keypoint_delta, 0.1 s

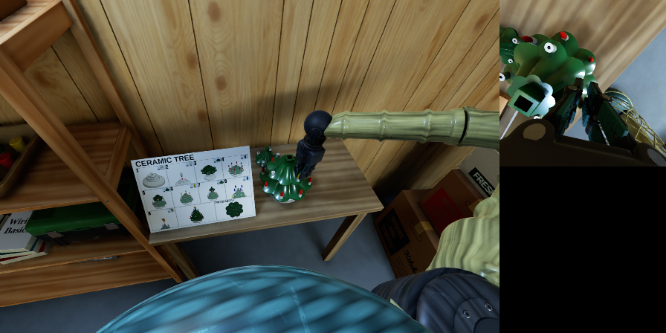R 204 664 543, -2 100 2, 50 2 -87, 11. Base. Head -19 49. Camera 846, 0 76 65, 100 0 0

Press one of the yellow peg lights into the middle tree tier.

R500508500506501491495500510 B500500500 E501500
